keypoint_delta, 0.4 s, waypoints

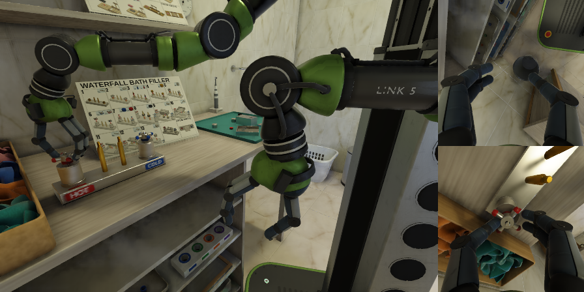R -385 199 481, 7 100 1, 100 -7 3, 37, tips 0 -28 145, 12 26 146, -12 27 146. L 49 262 296, -36 93 9, 90 38 -20, 60, tips 0 39 145, 12 -38 146, -12 -38 146. Base. Camera 314, -1 36 93, 100 2 0

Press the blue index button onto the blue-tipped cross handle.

R542454551497500511503499479t500499500i500502501m500501500 L500500500504502499496498501t500500500i500499500m500499500 B500500500
